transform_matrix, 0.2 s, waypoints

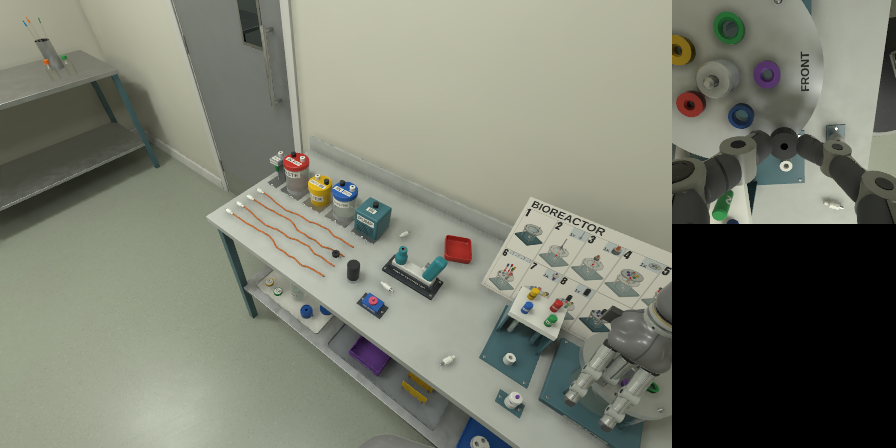R 431 -278 183, -2 0 -100, -88 48 2, 19, tips 0 -22 175, 30 124 158, 0 20 177, -30 126 156. Base. Camera 18 179 878, 67 20 -72, 28 -96 0
matrix: -0.475 -0.880 -0.022 0.431 -0.880 0.475 -0.001 -0.278 0.012 0.019 -1.000 0.183; gripper: 0.019; thumb: 0.000 -0.022 0.175; index: 0.030 0.124 0.158; middle: 0.000 0.020 0.177; ring: -0.030 0.126 0.156
base: 0.000 0.000 0.000

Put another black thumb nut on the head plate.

matrix: -0.475 -0.880 -0.021 0.430 -0.880 0.475 -0.002 -0.278 0.012 0.018 -1.000 0.177; gripper: 0.004; thumb: 0.000 -0.004 0.168; index: 0.030 0.126 0.156; middle: 0.000 -0.006 0.165; ring: -0.030 0.127 0.155
